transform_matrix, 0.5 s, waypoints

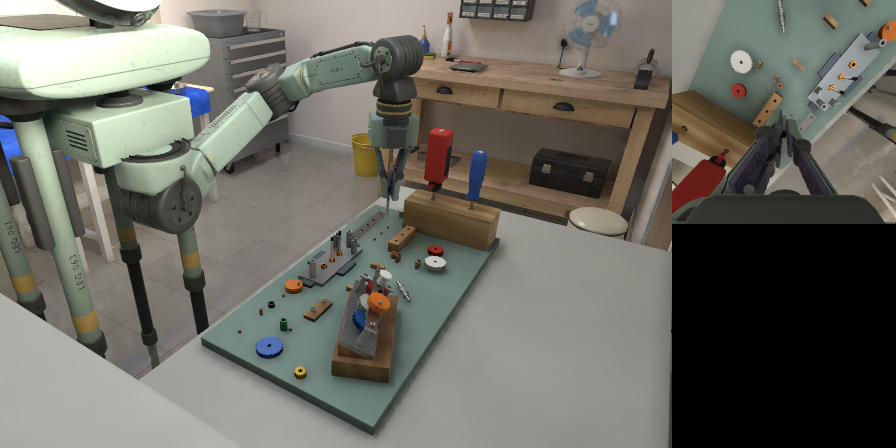R 571 264 1004, 1 1 -100, -80 -60 -1, 5. Base. Camera 941 -519 1384, -47 75 -47, 84 54 1
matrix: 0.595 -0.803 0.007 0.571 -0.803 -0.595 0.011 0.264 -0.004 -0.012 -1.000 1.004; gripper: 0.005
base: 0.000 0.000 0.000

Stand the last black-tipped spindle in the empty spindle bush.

matrix: 0.594 -0.804 0.002 0.521 -0.804 -0.594 0.001 0.132 0.000 -0.002 -1.000 0.997; gripper: 0.000
